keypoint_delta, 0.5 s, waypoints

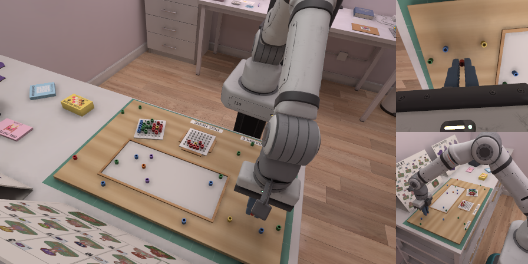R 163 472 259, 0 100 1, -93 0 37, 9. Camera 528, 6 69 72, 100 -8 0

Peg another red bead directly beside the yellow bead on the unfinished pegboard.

R405490674495500502504500499
